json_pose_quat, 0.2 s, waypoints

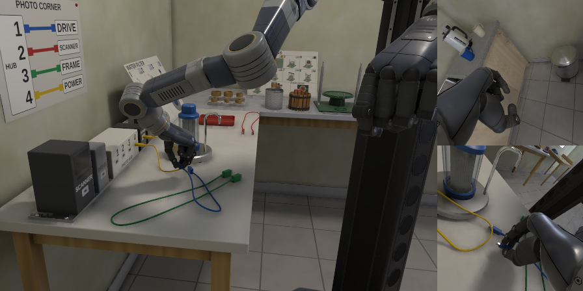R 354 -334 50, -7 -12 -99, -99 13 5, 3, tips 15 36 124, 24 53 126, 7 55 126, -10 43 56, -22 42 51. L 388 280 309, 0 0 -100, -100 0 0, 12, tips 17 -28 107, 17 -66 108, 6 -43 74, -10 -40 66, -22 -39 60. Base. Camera 761 503 433, -51 -79 -33, -85 53 2
{"right": {"position": [0.354, -0.334, 0.050], "rotation": [0.064, 0.658, -0.750, 0.023], "gripper": 0.003, "thumb": [0.015, 0.036, 0.124], "index": [0.024, 0.053, 0.126], "middle": [0.007, 0.055, 0.126], "ring": [-0.010, 0.043, 0.056], "little": [-0.022, 0.042, 0.051]}, "left": {"position": [0.388, 0.280, 0.309], "rotation": [0.002, 0.707, -0.707, -0.001], "gripper": 0.012, "thumb": [0.017, -0.028, 0.107], "index": [0.017, -0.066, 0.108], "middle": [0.006, -0.043, 0.074], "ring": [-0.010, -0.040, 0.066], "little": [-0.022, -0.039, 0.060]}, "base": [0.000, 0.000, 0.000]}

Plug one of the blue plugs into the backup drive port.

{"right": {"position": [0.366, -0.331, 0.053], "rotation": [0.014, 0.671, -0.738, 0.068], "gripper": 0.000, "thumb": [0.017, 0.054, 0.118], "index": [0.022, 0.043, 0.122], "middle": [0.006, 0.047, 0.122]}, "left": {"middle": [0.006, -0.044, 0.073], "ring": [-0.010, -0.040, 0.065], "little": [-0.021, -0.039, 0.059]}}
